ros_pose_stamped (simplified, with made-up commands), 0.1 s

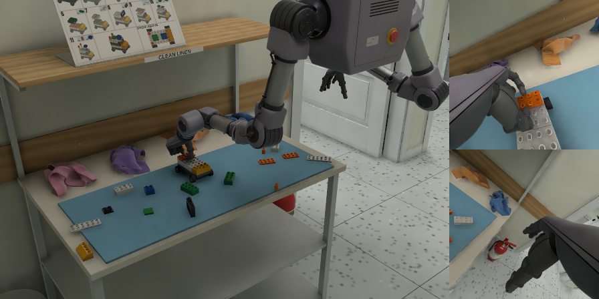R 330 -310 237, 0 0 -100, 100 0 0, 96, tips 15 -12 123, 26 105 124, 5 106 125, -16 106 122, -40 102 103. L 507 305 64, 2 -21 -98, -99 -17 2, 15, tips 15 -25 108, 23 -66 109, 5 -45 62, -12 -43 55, -28 -40 50. Base. Camera -948 1187 935, 72 -53 -44, -60 -80 -1
right_pose: {position: {x: 0.3300, y: -0.3104, z: 0.2372}, orientation: {x: -0.707, y: -0.708, z: 0.003, w: 0.000}}
right_gripper: {position: 0.0960}
right_thumb: {thumb_x: 0.0150, thumb_y: -0.0121, thumb_z: 0.1231}
right_index: {index_x: 0.0259, index_y: 0.1054, index_z: 0.1244}
right_middle: {middle_x: 0.0050, middle_y: 0.1063, middle_z: 0.1253}
right_ring: {ring_x: -0.0161, ring_y: 0.1062, ring_z: 0.1217}
right_little: {little_x: -0.0397, little_y: 0.1020, little_z: 0.1032}
left_pose: {position: {x: 0.5068, y: 0.3050, z: 0.0639}, orientation: {x: 0.761, y: -0.640, z: 0.075, w: 0.077}}
left_gripper: {position: 0.0155}
left_thumb: {thumb_x: 0.0150, thumb_y: -0.0250, thumb_z: 0.1082}
left_index: {index_x: 0.0226, index_y: -0.0657, index_z: 0.1095}
left_middle: {middle_x: 0.0050, middle_y: -0.0452, middle_z: 0.0625}
left_ring: {ring_x: -0.0118, ring_y: -0.0430, ring_z: 0.0555}
left_little: {little_x: -0.0277, little_y: -0.0401, little_z: 0.0504}
base: {forward: 0.0000, left: 0.0000, turn_left: 0.000}

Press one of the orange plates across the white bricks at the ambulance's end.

right_pose: {position: {x: 0.3299, y: -0.3104, z: 0.2373}, orientation: {x: -0.707, y: -0.708, z: 0.003, w: 0.000}}
left_pose: {position: {x: 0.5073, y: 0.3059, z: 0.0649}, orientation: {x: 0.761, y: -0.640, z: 0.076, w: 0.076}}
left_gripper: {position: 0.0178}
left_thumb: {thumb_x: 0.0150, thumb_y: -0.0229, thumb_z: 0.1082}
left_index: {index_x: 0.0226, index_y: -0.0677, index_z: 0.1095}
left_middle: {middle_x: 0.0050, middle_y: -0.0452, middle_z: 0.0624}
left_ring: {ring_x: -0.0117, ring_y: -0.0430, ring_z: 0.0554}
left_little: {little_x: -0.0275, little_y: -0.0402, little_z: 0.0503}
base: {forward: 0.0000, left: -0.0001, turn_left: 0.000}
